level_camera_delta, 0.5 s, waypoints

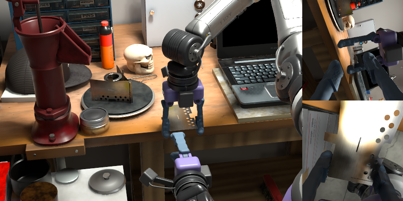R 55 654 975, 0 100 1, 99 0 13, 64. L 40 635 871, -13 0 99, 0 -100 0, 35. Camera 701, -1 51 86, 100 3 0

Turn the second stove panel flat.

R479491440499500500490 L499502504500500500500
